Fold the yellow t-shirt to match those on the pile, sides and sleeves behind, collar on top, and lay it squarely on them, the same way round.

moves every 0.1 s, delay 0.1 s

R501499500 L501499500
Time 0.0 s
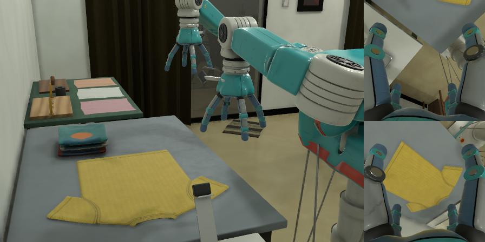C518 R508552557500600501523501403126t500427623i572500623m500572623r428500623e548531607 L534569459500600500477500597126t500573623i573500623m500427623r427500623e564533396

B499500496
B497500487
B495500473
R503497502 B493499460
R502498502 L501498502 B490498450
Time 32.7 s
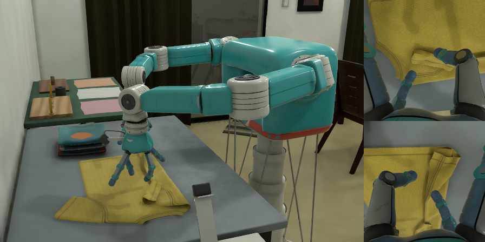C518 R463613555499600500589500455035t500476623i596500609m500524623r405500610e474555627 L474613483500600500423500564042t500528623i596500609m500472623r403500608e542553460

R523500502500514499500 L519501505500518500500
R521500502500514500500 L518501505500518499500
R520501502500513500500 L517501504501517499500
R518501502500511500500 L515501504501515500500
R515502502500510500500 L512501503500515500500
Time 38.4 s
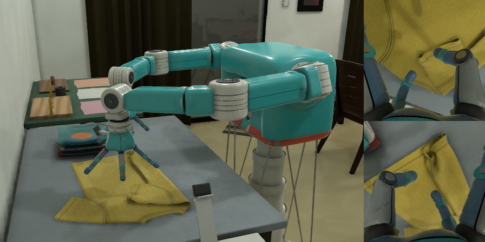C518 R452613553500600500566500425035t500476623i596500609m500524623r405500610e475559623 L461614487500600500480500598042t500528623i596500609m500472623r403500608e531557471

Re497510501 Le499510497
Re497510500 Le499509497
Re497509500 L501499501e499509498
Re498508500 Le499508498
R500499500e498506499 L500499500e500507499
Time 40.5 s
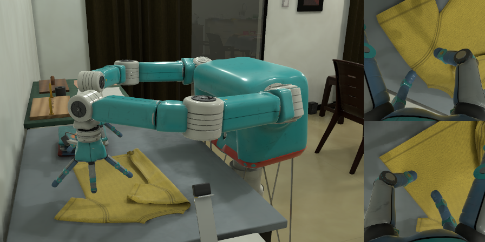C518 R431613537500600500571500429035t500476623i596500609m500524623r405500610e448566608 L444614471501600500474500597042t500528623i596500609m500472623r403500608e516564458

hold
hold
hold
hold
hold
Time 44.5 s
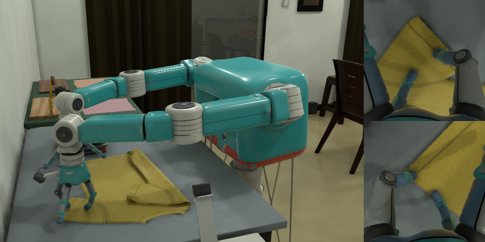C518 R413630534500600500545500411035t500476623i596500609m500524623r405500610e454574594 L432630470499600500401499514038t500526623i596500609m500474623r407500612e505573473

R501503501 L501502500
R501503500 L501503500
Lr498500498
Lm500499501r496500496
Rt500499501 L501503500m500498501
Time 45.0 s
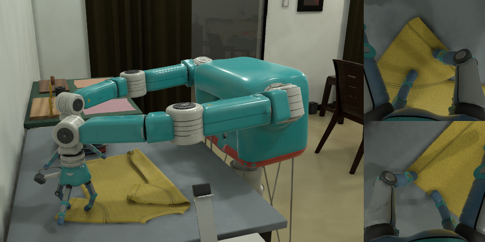C518 R413630534500600500545500411034t500477623i596500609m500524623r405500610e455574594 L433631470499600500401499514037t500526623i596500609m500475622r409500613e505573473

Rm500500501
L501503500500500499500t500500501
Rt500498501
hold
Lm500497501
Rt500505500m500495500r499500499 Lt500495500m500504501
R501502499 L503503499
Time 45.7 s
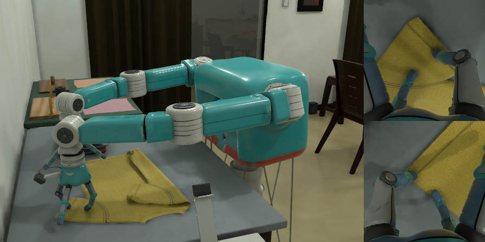C518 R413630534500600500545500411034t500476623i596500609m500523623r405500610e455574594 L432631470499600500401499514037t500525623i596500609m500475623r408500612e505573474

Rm500495500 L504503499t500495500
R502502498t500505500m500495500 L504503499t500495500m500505500
R502502498t500504500m500496500 L504503500t500495500m500505500
R502502498t500504500m500496500 L504503500t500496500
R501502498t500504501m500496501 L503503499t500496500m500504500
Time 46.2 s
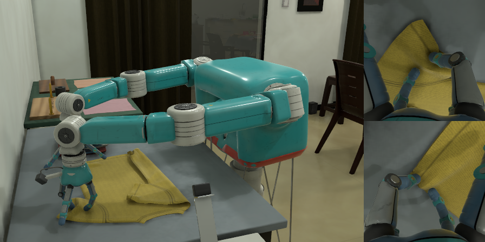C518 R414630534500600500545500411019t500484623i596500609m500517623r405500610e455574593 L434631470500600500401500515023t500518623i596500609m500481623r408500612e506573471

R501502498t500503501m500496501 L503502499t500496501m500504501
R501502498t500504501m500496501 L504502499
R502503498t500505500m500495500 L504503500t500497501m500503501
R502503498t500505500m500495500 L504503499t500496500m500504500
R502502498t500505500m500495500 L504503499t500496500m500504500
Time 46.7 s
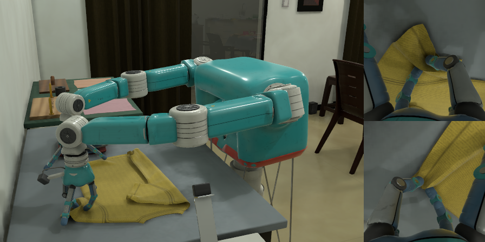C518 R414630532500600500545500411007t500490623i596500609m500510623r405500610e456574592 L435631470499600500401499515010t500511623i596500609m500487623r408500612e508573469

R502502497t500504500m500496500 L504503499t500496500m500504500
Rt500499500m500495500 L504503500t500496501m500504501
R502503498m500494502 Lm500504501
Rm500493502 L502503499t500501500m500505500
Rt500514493i499500501m500484489r499500499 Lt500497499m500503499
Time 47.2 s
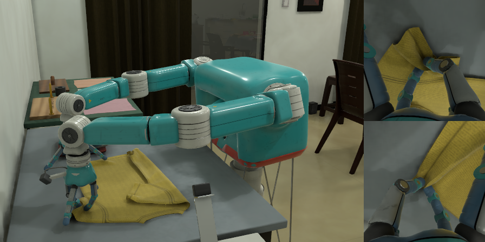C518 R415630531500600500545500411001t500491624i596500609m500505624r405500610e457574590 L436630470499600500401499515002t500507624i596500609m500491624r408500612e509573467

R500504501t500527483i496500503m500472472r502500501 Lt500485491i499500501m500519488r497500498
Rt500535473i495500504m500465455r505500504 L501503500t500474482i497500503m500531473r499500500
Ri495500504m500463457r506500505 Lt500469474i495500505m500539461r503500502
Ri495500504m500462459r505500503 Li494500505r506500504
Rt500527477i495500504m500463461r503500502 Li493500505r506500504
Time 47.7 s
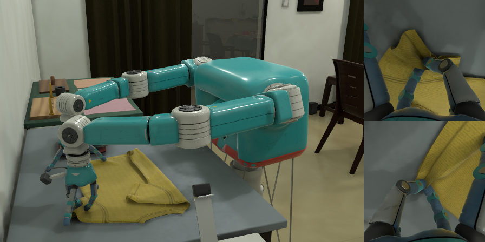C518 R415630531500600500545499411000t500496622i592500612m500504623r411500615e457574590 L436630469499600500401499515000t500506624i594500611m500493623r408500612e509573466

Ri494500504 Li494500504r503500502
Ri494500504r505500503 Li496500503
Ri494500504 Lr499500499
Ri494500503
Ri495500503r503500502 Li501500499
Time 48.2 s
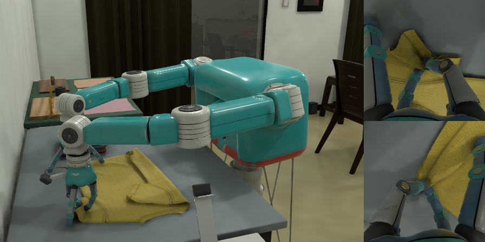C518 R415630531500600500545500411000t500496622i584500618m500504623r417500618e457574590 L437631469500600500401499515000t500506623i584500618m500493623r417500619e509573466

Rr503500501
Ri496500502
Ri498500501 Li498500501
Rr503500501 Li496500502
Ri498500500r503500502
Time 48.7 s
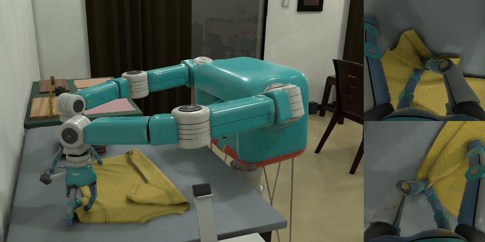C518 R415630531500600500545500411000t500496622i578500621m500504623r421500620e457574590 L436631469500600500401500515000t500506623i584500618m500493623r419500620e509573466

Li496500502
Ri498500501r502500501 Li496500502
Ri499500501
Li497500501
hold
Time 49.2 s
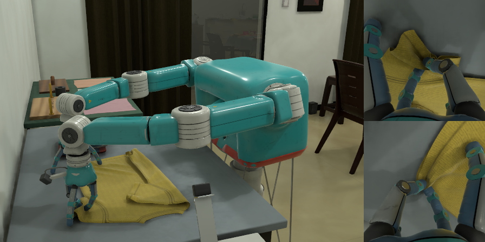C518 R415630531500600500545500411000t500496622i576500621m500504623r425500622e457574590 L437631469500600500401500515000t500506623i578500621m500493623r419500620e509573466

Li498500501
hold
R501501501 L502501500
R501498501500501500500 L502498500499498499500
R502496501 L503494500i499500500
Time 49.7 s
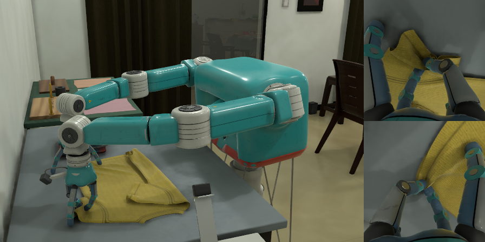C518 R415630531500600500545500411000t500496622i576500622m500504623r425500622e457574591 L437630470500600500401500515000t500506623i576500622m500493623r419500620e509573466

R502494501 L504491501500498500500
R503493502 L504489502500497500500
R504492501 L504488503500497500500
R504492502 L505488503500496500500
R505491502 L507488503500495500500
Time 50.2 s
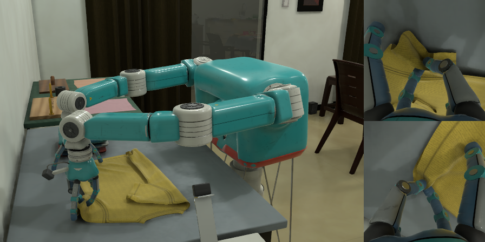C518 R416628532500600500544500410000t500496622i576500622m500504623r425500622e455573593 L438627470501600500400501510000t500506623i575500622m500493623r419500620e510571464

R505491503 L508487504500495500500
R505491503 L508487504500494500500
R507491503 L509488504500493500500
R508491503 L511488505500492500500
R508491504 L512487506500491500500
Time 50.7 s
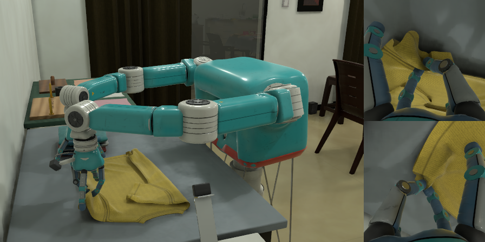C518 R418624533500600500544500410000t500496622i576500622m500504623r425500622e452571598 L442621472501600499400501499000t500506623i575500622m500493623r419500620e513567460

R508491504 L513488506500490500500
R510492504 L514489507500489500500
R510493504 L515490508501488500500
R511494505 L516490508500488500500
R512494506 L517492508500487500500
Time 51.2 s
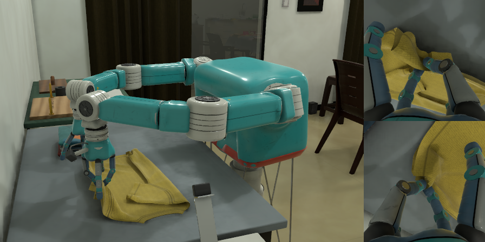C518 R423620535500600500544500410000t500496622i576500622m500504623r425500622e449569603 L449615476500600500402500479000t500506623i575500622m500493623r419500620e518564455

R512495506 L518493508500486500500
R512497506 L518495508500486500500
R512498506 L518497508500486500500
R512498506 L518498509500486500500
R513499506 L518499509500486500500
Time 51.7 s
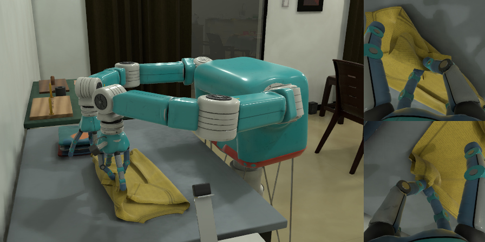C518 R429618539500600500544500410000t500496622i576500622m500504623r425500622e447568609 L459612480500600500411500454000t500506623i575500622m500493623r419500620e524562449

R512500506 L518501509500486500500
R511501505 L517502508500487499500
R511502505 L517504508501488499500
R511503505 L516505507500488500500
R510504505 L514506507500489500500
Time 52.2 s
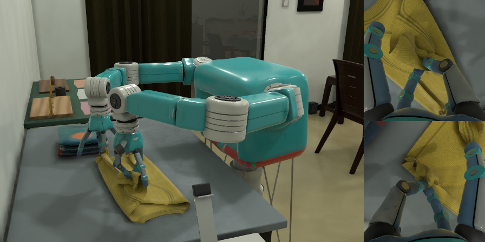C518 R435619542500600500544500410000t500496622i576500622m500504623r425500622e446569614 L468614485501600500426501433000t500506623i575500622m500493623r419500620e528562446

R509504504 L513506506500490500500
R508505504 L512507506500491500500
R507505504 L511507505500492500500
R506505503 L510508505500493500500
R506505502 L509508504500494500500
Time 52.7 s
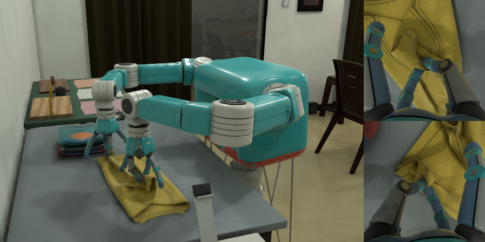C518 R440623544500600500544500410000t500496622i576500622m500504623r425500622e445571617 L475618488501600500439500420000t500506623i575500622m500493623r419500620e531563444

R506505502 L508507503500494500500
R505504502 L507507503500495500500
R504504502 L506508503500496500500
R503504502 L505507502500497500500
R503504502 L504506501500497500500
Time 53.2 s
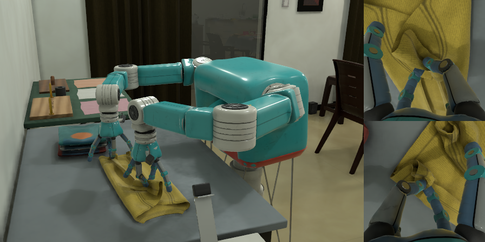C518 R442626545500600500544500410000t500496622i576500622m500504623r425500622e445573618 L478623490501600500448500415000t500506623i575500622m500493623r419500620e532565443

R502504501 L503506501
R502504501 L503505502500499500500
L502503502
hold
hold
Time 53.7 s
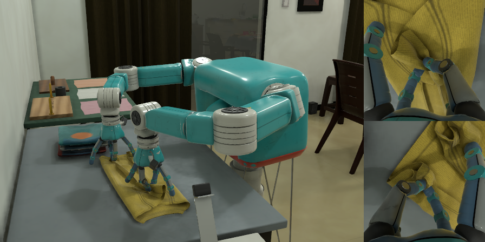C518 R443629546500600500544500410000t500496622i576500622m500504623r425500622e444574618 L480627491501600500451500413000t500506623i575500622m500493623r419500620e533567442

hold
R499498500 L499496499
R498496499 L497493498500502501500
R496493498 L494489497500504501500
R494490497 L492486496500505500500
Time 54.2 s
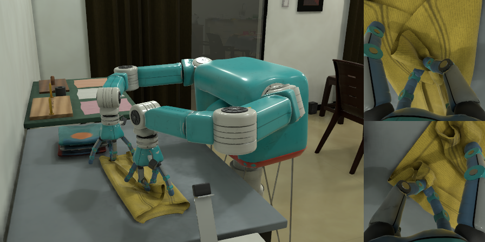C518 R442628545500600500544500410000t500496622i576500622m500504623r425500622e445574618 L479626490500600500449500414000t500506623i575500622m500493623r419500620e533567442

R493489496 L489484495500506500500
R492489496 L488482494500508500500
R491489496 L487483494500509500500
R490490496 L486485494500509501500
R490492496 L486488494500508501500
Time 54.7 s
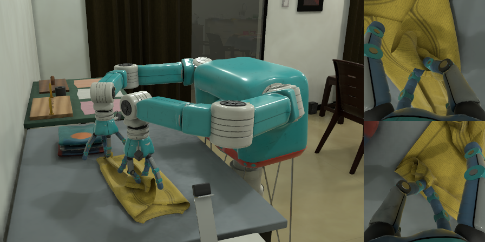C518 R438623543500600500544500410000t500496622i576500622m500504623r425500622e445571615 L473618487500600500438500421000t500506623i575500622m500493623r419500620e531563444

R491494496 L487492494499508500500
R491496496 L487496493499508500500
R490498496 L486498493500509500500
R489500495 L485499493500510500500
R489500495 L484500492500510501500
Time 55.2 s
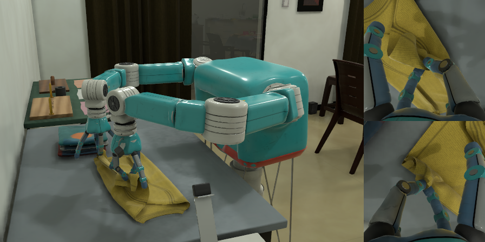C518 R432621540500600500544500410000t500496622i576500622m500504623r425500622e446570612 L465615483500600500426500432000t500506623i575500622m500493623r419500620e527563447

R489500495 L484500492500510501500
R489500495 L484500492500510500500
R490500495 L485500493499509500500
R492499496 L488501494499508501500
R495499497500499501500 L492500496500506501500
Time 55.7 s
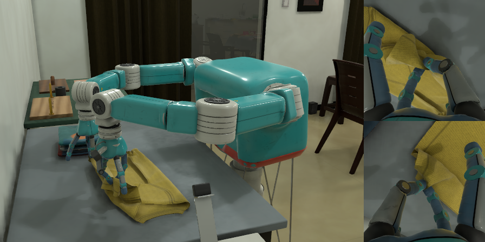C518 R426622537500600500544500410000t500496622i576500622m500504623r425500622e448570606 L455615478500600500415500447000t500506623i575500622m500493623r419500620e522564451

R497500499 L495500497500503500500
L499500500
R502499501 L503499502500499500500
R504499502 L507499503500496500500
R506498503 L509499504500494500500
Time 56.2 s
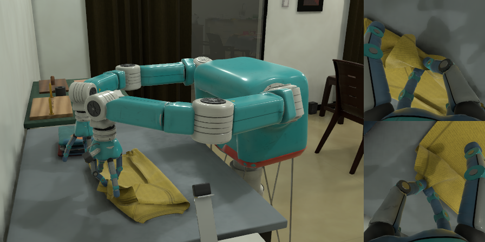C518 R424622536500600500545500411000t500496622i576500622m500504623r425500622e449570605 L453616477500600500412500452000t500506623i575500622m500493623r419500620e521564452

R507498504 L511499505500493500500
R508499503 L512499505500492500500
R508500504 L512499506500492500500
R508500505t500528476m500462460 L512500506500491500500
R508499504m500464463 L512500506500491500500
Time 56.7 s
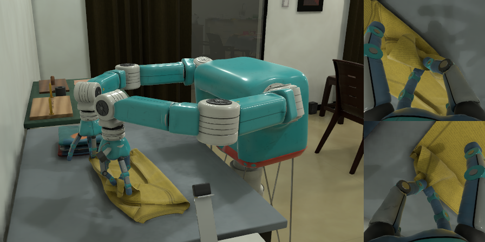C518 R428622538499600500545501411000t500495623i576500622m500503622r425500622e447570608 L459616480500600499420500440000t500506623i575500622m500493623r419500620e524564449

R508499503 L512500506500492500500
R508501503500500499500 L512501506501492500500
R507501503 L512503505501491500500
R507502503 L512506505500490500500
R508504503 L513508506500490500500e505500496
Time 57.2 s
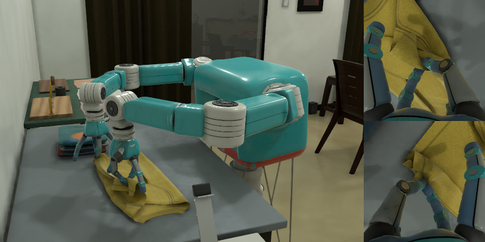C518 R431623540500600500545500411000t500495623i576500622m500503622r425500622e446571611 L465618483500600500431500428000t500506623i575500622m500493623r418500620e527565446

R508505504 L513509506500490500500
R508505504 L512509506500490500500
R507505503 L511510506500491500500
R506505503 L509508504500492500500
R504503502 L507506503500494500500
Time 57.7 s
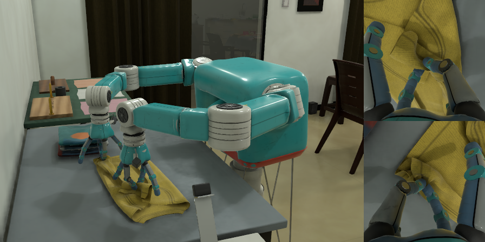C518 R435627542500600500545500411000t500495623i576500622m500503622r425500622e446573614 L471624486500600500446500416000t500506623i575500622m500493623r418500620e530566444

R503501501 L505503502500496500500
R502500501
L501499501
hold
hold
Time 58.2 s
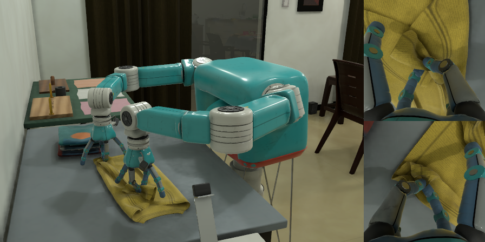C518 R436628542500600500545500411000t500495623i576500622m500503622r425500622e445573615 L473626487500600500451500413000t500506623i575500622m500493623r418500620e531567444

Rt500528476m500465463 L502499501t500470475i501500500m500538462r496500498
R502498500t500516486i505500497m500477478r494500497 L503498502t500481484i506500497m500528475r493500495
R503498501499500500500t500491498i512500493m500505496r488500494 L503498503t500503496i514500492m500502494r489500492
R504497501t500470500i518500488m500530501r484500490 L504498504t500520500i516500490m500482500r492500494
R503497501t500469501i516500489m500536502r484500489 L504497504t500523501i515500490m500477501r493500495
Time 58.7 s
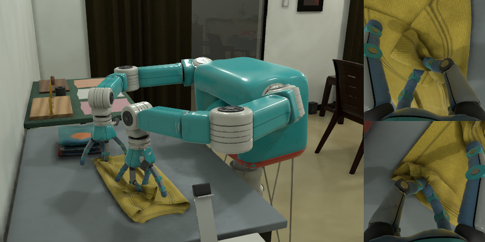C518 R437628543500600500545500411000t500494622i579500620m500504621r420500620e445574615 L474626488500600500451500413001t500507622i580500620m500493622r413500616e531567444

R502497501t500473501i512500491m500534503r489500491 L503497503t500522501i511500492m500475502r495500495
R501496501t500489500i506500496m500517501 L502496502500502500500t500509500i506500495m500488501
R501494501t500497500 L501494501500504500500t500501500r497500497
R500492500m500500501 L500492499500506500500i501500499m500501501r498500498
R500491500m500499500 L499491498500508500500r498500498
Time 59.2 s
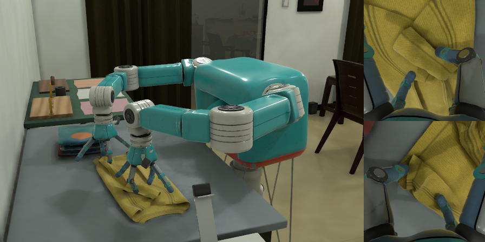C518 R437627543500600500545500411063t500462623i597500608m500538623r405500609e445573616 L475625489500600500448500414046t500530623i595500609m500471623r407500612e531566444

R500490500i501500499m500499500 L499490498500510500500m500501500
R500489500 L499489498500512500500r498500498
R500489500 L499489498500513500500r498500498
R499490500 L498490498500513500500
R499491500 L498492498500513500500
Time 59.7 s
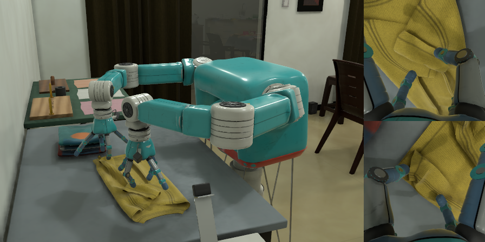C518 R437622543500600500545500411062t500462623i595500610m500537623r404500608e445570615 L474620488500600500432500426043t500528623i596500608m500472623r409500613e531564444

R499492499 L498493498500513500500
R499494499 L499495498500513500500
R500496499 L499497498500513500500
R499496499 L498497498500514500500
R498496498 L497497497500515500500
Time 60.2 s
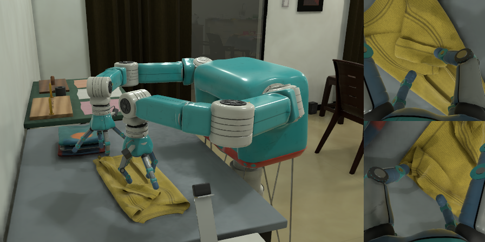C518 R436619542500600500545500411062t500462623i595500610m500537623r404500608e445569615 L473617487500600500416500446043t500528623i596500608m500472623r410500614e531563444

R498496497 L497497497500516500500
R498496496 L497497496500517500500
R498496496 L497497496500517500500
R497496496500500501500 L497498496500518501500
R496496495 L496498496500518501500
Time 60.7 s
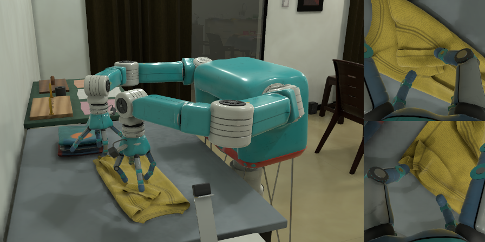C518 R435617540500600500545500411062t500462623i595500610m500537623r404500608e446568612 L471616485500600500403500474043t500528623i596500608m500472623r410500614e530563444

R497496495 L496497496499518500500
R497497495 L496497497499518500500
R497497496 L497497496500517500500
R497497496 L497498496500516500500
R497497495 L497498496500516500500
